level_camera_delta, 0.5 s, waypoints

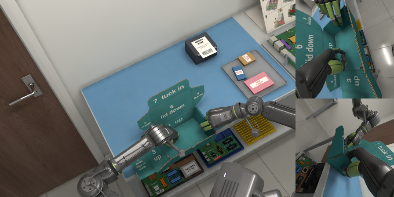R 83 1337 727, -45 84 31, -86 -31 -42, 12, tips 15 39 124, 24 66 125, 7 67 125, -10 43 56, -22 42 51. L -103 1349 648, -33 94 -6, -58 -25 -77, 0, tips 33 -78 95, 29 -111 121, 6 -40 64, -10 -37 59, -22 -37 55. Base. Camera 2231, -11 83 55, 99 13 0

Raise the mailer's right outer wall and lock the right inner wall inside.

R500507499510501481489t500506498i499502500m499495498r500500500l500500500 L498509496496500504500t501500499i502503502m500500500r500500500l500500500 B500500500
